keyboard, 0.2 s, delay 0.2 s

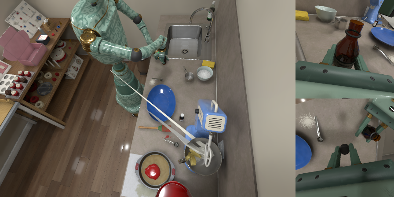R 10 1064 943, 1 100 0, 17 0 99, 23. L 38 1167 1014, 61 21 -76, -78 0 -63, 44. Base. Camera 2130, -10 88 46, 99 12 0

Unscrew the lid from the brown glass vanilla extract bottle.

R> f29 s3 e2 x23 L> x9
